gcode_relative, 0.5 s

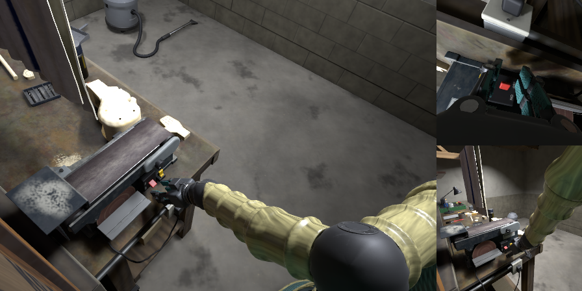R 758 -474 949, 53 -46 -71, 66 75 0, 38. Camera 769 2 1839, -20 -58 -79, -98 15 14

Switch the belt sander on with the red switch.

G91 G1 X14.4 Y-9.6 Z-0.7 A0.0 B0.0 C-2.8 S35.3
